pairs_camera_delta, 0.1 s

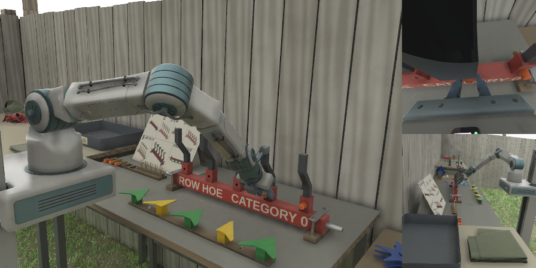R 215 201 1190, 44 59 68, 76 16 -63, 32. Base. Camera 552, 2 -98 -22

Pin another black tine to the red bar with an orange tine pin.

position x=-13 y=-5 z=-14 | base forward=+0 left=+0 turn_left=+0.0
